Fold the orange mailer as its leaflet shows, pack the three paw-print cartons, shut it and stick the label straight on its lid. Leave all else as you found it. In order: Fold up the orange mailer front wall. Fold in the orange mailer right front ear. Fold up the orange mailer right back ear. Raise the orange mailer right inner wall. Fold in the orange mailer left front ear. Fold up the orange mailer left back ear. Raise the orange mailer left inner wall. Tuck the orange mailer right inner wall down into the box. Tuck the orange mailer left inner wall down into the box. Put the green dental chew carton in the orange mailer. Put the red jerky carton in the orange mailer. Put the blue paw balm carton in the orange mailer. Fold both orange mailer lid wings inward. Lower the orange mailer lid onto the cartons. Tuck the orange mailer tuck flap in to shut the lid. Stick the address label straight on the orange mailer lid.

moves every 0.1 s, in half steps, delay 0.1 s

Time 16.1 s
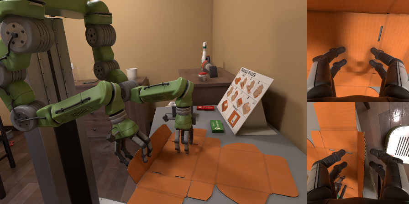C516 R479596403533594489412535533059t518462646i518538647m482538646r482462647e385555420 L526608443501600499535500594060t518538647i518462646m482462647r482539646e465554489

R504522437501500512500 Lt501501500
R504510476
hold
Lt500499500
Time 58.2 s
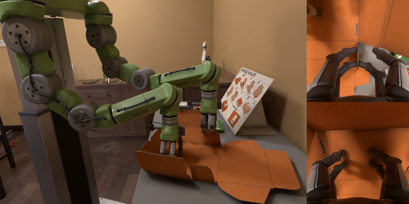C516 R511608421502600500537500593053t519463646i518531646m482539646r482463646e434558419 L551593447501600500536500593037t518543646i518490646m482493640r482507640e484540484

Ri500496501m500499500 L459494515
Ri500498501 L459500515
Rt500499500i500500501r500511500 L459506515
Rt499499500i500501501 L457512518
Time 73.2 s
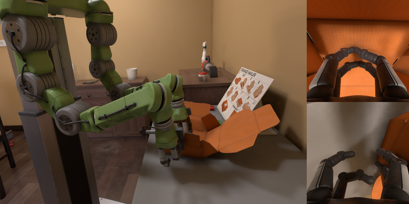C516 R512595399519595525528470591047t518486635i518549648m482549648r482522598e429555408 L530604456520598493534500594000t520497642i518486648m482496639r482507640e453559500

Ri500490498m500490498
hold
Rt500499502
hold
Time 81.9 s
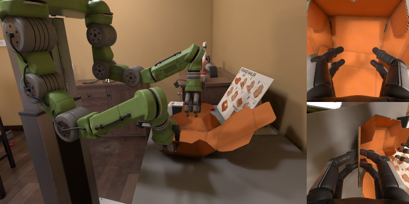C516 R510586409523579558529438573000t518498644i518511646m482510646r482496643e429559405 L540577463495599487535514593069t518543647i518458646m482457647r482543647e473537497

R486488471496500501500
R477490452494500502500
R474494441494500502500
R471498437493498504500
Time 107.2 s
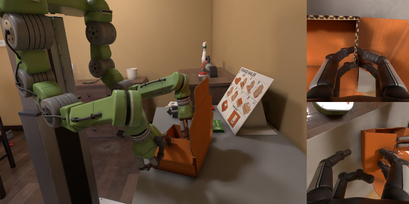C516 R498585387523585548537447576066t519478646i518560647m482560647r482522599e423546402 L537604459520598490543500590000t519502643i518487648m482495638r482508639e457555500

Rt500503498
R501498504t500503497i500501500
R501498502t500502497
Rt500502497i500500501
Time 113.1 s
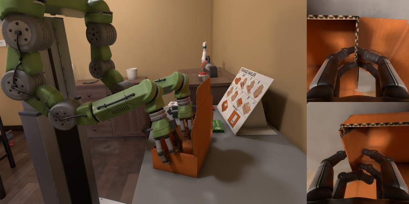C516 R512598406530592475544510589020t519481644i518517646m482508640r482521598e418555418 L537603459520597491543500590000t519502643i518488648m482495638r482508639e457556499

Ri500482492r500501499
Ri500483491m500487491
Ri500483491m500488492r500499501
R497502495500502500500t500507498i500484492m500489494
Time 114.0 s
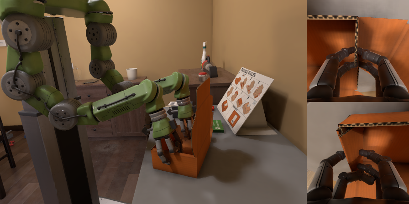C516 R512599406529592475545509589014t519479645i518509643m482504637r482522597e418555418 L537603459520597491543500590000t519502643i518488648m482494638r482508639e457556500

hold
hold
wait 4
R494498493513496494500
R494496491524492489500
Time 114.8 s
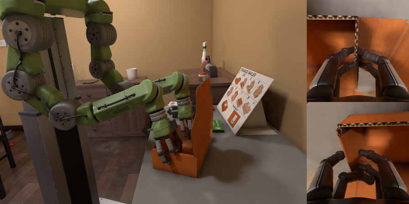C516 R512599406530592476544509589014t519479645i518508643m482503637r482522597e418555418 L537603459520597491543500590000t519502643i518488648m482494638r482508639e457556500

R494504491516494491500
R496512493
R497522495494502502500
R497530497491504505500r500499502
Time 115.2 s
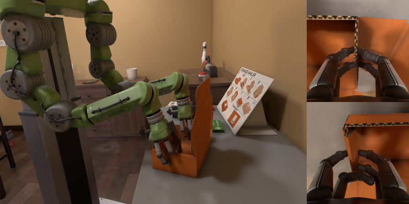C516 R512599406535593486541498591012t519479645i518507642m482503636r482522596e415556417 L537603459520597491543500590000t519502643i518488648m482494638r482507639e457556499

R497538497488506508500r500498504
R497546497486510510500r500498506
R497552497481512513500r500498508
R497556497481510515500i500489493
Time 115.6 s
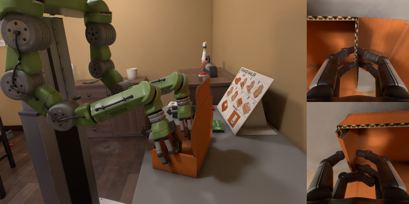C516 R512600405530591471547512588005t519480644i518500639m482499634r482522594e418555419 L537603459521597491543500590000t519502643i518488648m482494638r482507639e457556499

R497554497489506513500
L499514502
hold
hold
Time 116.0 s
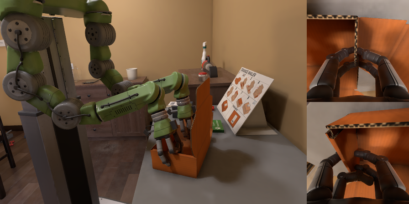C516 R513600405527589464548519585004t519479645i518498637m482498633r482520596e420555420 L537603459520597491543500590000t519502643i518488648m482494639r482507639e457556499

Ri500487490m500486489r500503502
Rr500505501
Rr500506500
Rr500506500
Rr500506500
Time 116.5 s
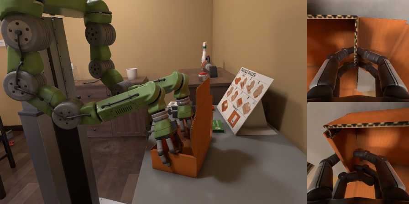C516 R513600406527589464548520585004t519477645i518497636m482496632r482523596e421555420 L537603459520597490543500590000t519502643i518488648m482494639r482507639e457556499

Rr500505501
Rr500504502
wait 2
R489530490517496502500
R489514489530490496500
R488506487529490492500
R490504486521494492500m500488492r500497502
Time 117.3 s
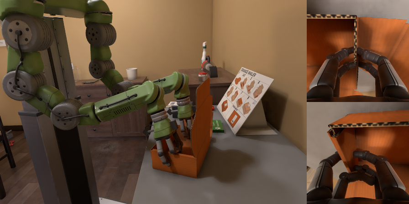C516 R513600406530592476544509589004t518477646i518496635m482496630r482524596e417556418 L537603459520598490543500590000t519502643i518488648m482493638r482507639e457556499

R491512490m500487491r500494502
R494520491m500487490r500493503
R494530493501502502500r500493506
R494536493499504504500r500494509
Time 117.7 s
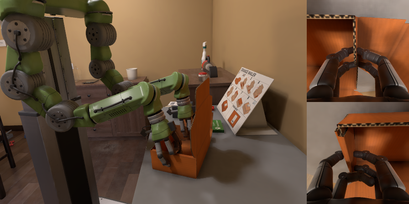C516 R512600406534592481542503591004t519476646i518496635m482496630r482521594e416556418 L537603459520598490544500590000t519502643i518488648m482493639r482506638e457556499

R494542491497504505500r500495512
R492548492497504505500
R492548492502504506500
hold
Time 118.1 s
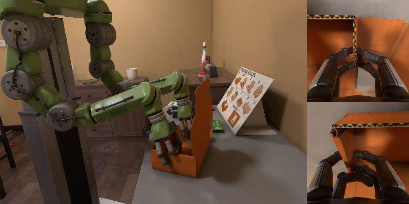C516 R513600406533591475544509589004t519476645i518495635m482495630r482520594e417556418 L536603459520597490544500590000t519502643i518488648m482492639r482506638e457556499

R491546490505502505500r500503503
Rr500505502
Rr500506500
Rr500506500
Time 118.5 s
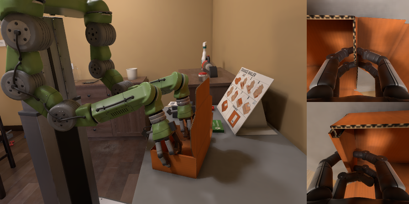C516 R512600405532591475544509589004t518476645i518496635m482496630r482522594e417556418 L536603459520597490543500590000t519502643i518488648m482493639r482506638e457556499

Rr500505501
Rr500503503
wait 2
Rt500501500i500516508m500512508r500498505
Rt500501500i500517509m500516509r500496507
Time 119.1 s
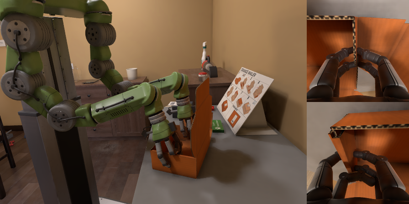C516 R512601405532591475545509589004t518477645i518496635m482497630r482523595e417556418 L536603459520597490543500590000t519502643i518488648m482493639r482506638e457556499

Rt500501500i500517508m500516509r500495510
Rt500500499i500516505m500517507r500493513
Ri500514502m500516504
Rm500513502
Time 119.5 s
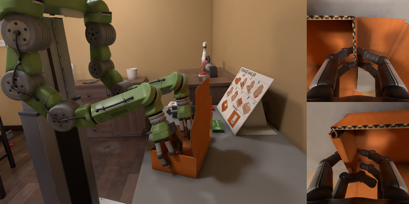C516 R512601405532591475545509589025t518476645i518517645m482517641r482524593e417556418 L536603459520597490543500590000t519502643i518488648m482493639r482506638e457556499

Rt500501500m500507500
hold
hold
R489528490 Lt500497498i500501499m500508496r500494497
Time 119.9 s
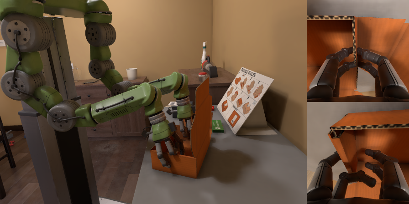C516 R513601405532591475545509589033t518475645i518525645m482526642r482523593e417556418 L536603459520597490543500590000t519502643i518488648m482493639r482506638e457556499

R488512487 Lt500501500i500501500m500501500r500499500
R487490483506500507500 Li500499500m500500501r500501500
R489462482508500506500i500499499r500497505 Lt500502501i500499500m500500501r500502501
R493430483517498510500r500498502 Lt500502500i500498499m500500499r500503500
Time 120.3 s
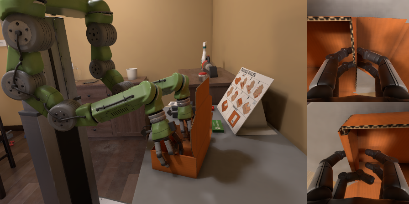C516 R511597403528593477544509589032t518477645i518524645m482526642r482520602e417555418 L537605459519598491543500590002t519504643i518486648m482490640r482507639e457557500

R497412488526496514500i500499500m500499501r500501497 Lt500502500i500498500m500500499r500503501
R497438495522496511500i500500502m500499503r500502497 Lr500502500
R498476501510498506500i500501502m500498503 Li500499500
Rm500499503r500501498 Lr500498500
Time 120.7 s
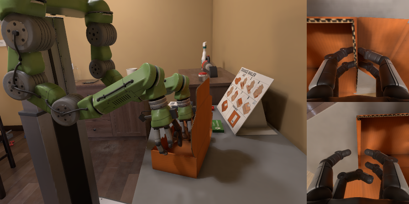C516 R510586402522597490542500591032t518477645i518524646m482526644r482521599e423549415 L537605459519598491543499590006t519506643i518485648m482489639r482509639e457557500

R500498500m500499502 Lr500497500
Lr500496500
Lr500496499
L496500501r500496499
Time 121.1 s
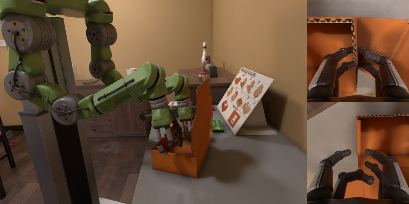C516 R510585402522597490542500591032t518477645i518525646m482525646r482521598e424549415 L537605459519598491543499590006t519506643i518484647m482489639r482506639e457556500

R498502499 L494498502r500496499
Lr500496499
hold
Lr500496498
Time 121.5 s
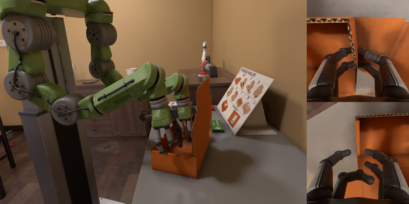C516 R510586401522597490542500591032t518477645i518525646m482525646r482521598e424549415 L536605460519598491543499590006t519506643i518484647m482488640r482505639e456557500

hold
R502496516502500506500t500467503i500503501m500503501r500481533 L498498501m500502500r500496498
R519484563510500522500t500466502r500451549 L498488501501498504500
R530476597515500533500t500475500i500503500m500503500r500452542 L500478500504498507500m500503499r500496498
R528480590514500529500t500492498e583442517 L502472499505498509500e516492491
